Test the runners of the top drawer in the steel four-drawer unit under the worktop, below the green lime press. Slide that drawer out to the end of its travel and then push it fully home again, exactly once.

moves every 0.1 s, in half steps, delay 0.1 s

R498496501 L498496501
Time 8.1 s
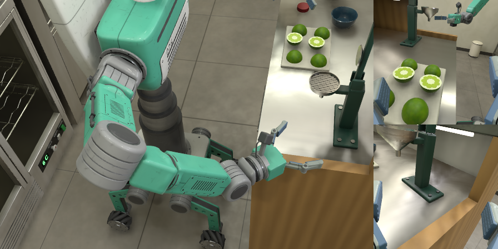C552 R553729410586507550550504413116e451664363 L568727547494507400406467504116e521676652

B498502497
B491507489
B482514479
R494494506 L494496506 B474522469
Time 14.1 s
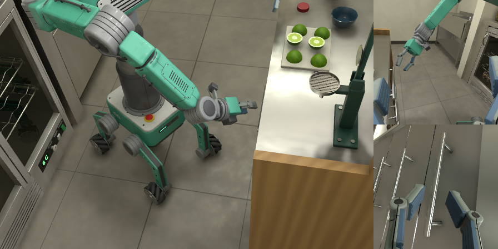C552 R526774479569556547569429483032e434682473 L539727556444507417421467551116e552676669

R508506507
R528522519498498499500
R543534530e542552531
R543536533
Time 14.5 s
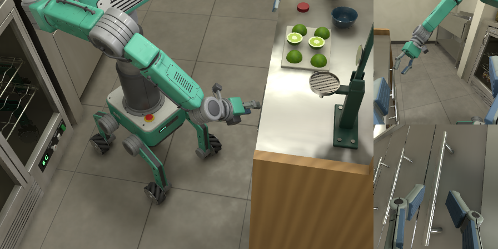C552 R532779483568556547569429484032e439688476 L539727556444507417421467551116e552676669

R536528529
R524518518
R512510511
R503504505
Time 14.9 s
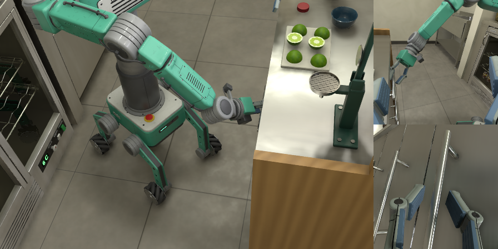C552 R538785487568556547569429484032e443694480 L539727556444507417421467551116e552676669

hold
hold
R496496499500500500468
hold
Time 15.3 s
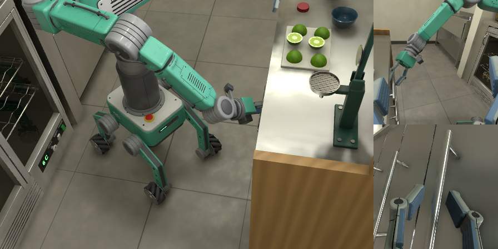C552 R539785487568556547569429484032e443695480 L539727556444507417421467551116e552676669

R497496500
hold
hold
hold
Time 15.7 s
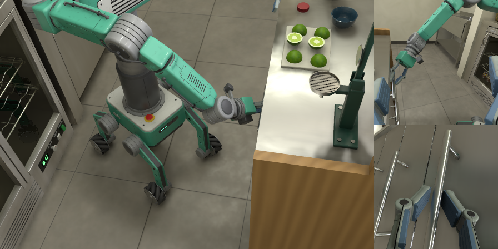C552 R539784487568556547569429484013e443695480 L539727556444507417421467551116e552676669

hold
hold
hold
hold
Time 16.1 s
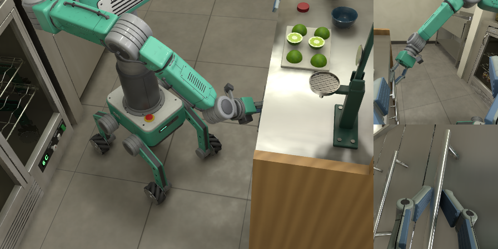C552 R539784487568556547569429484013e443695480 L539727556444507417421467551116e552676669

R489498504
R473498506
R454498510
R429498517
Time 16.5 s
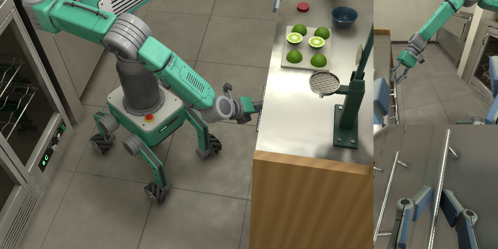C552 R536784488569556546568429484013e441692478 L539728556444507417421467551116e552676669

R405498523
R391498524
R384498526
R384498526
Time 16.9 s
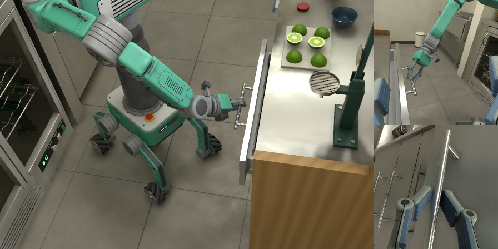C552 R514784493569556547568429484013e427685466 L539727556444507417421467551116e552676669

R384498526
R384498526
R384498526
R386498527
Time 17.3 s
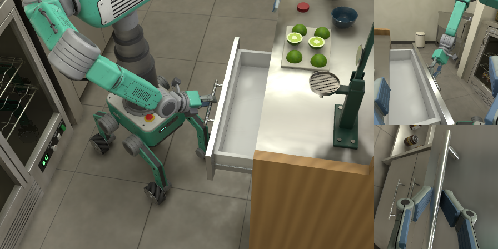C552 R490784499569556547569429484013e407685453 L539727556444507417421467551116e552676669

R386498527
R386498527
R386498527
R387498526
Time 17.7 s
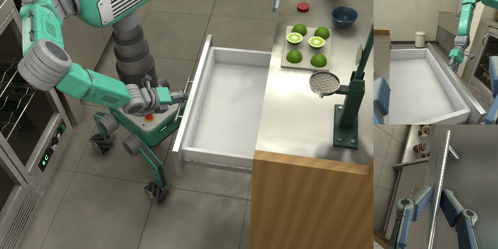C552 R466784505569556547568429484013e392684448 L539727556444507417421467551116e552676669

R393498525
R404498522
R422498519
R443498514
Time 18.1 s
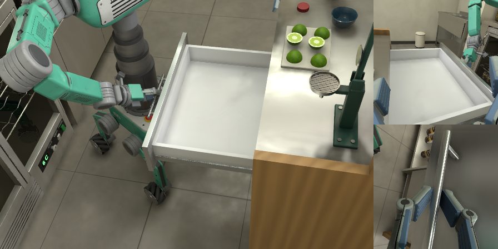C552 R445784510569556547568429484013e382683446 L539727556444507417421467551116e552676669

R464498508
R483498504
hold
hold
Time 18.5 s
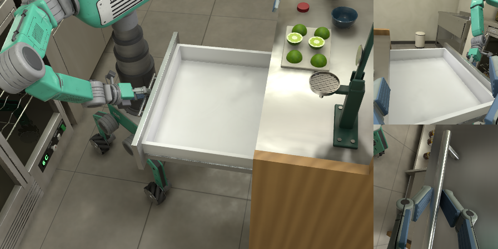C552 R441784511569556547569429484013e379683446 L539727556444507417421467551116e552676669

R496498502
R490498502
R486498504
R483498504
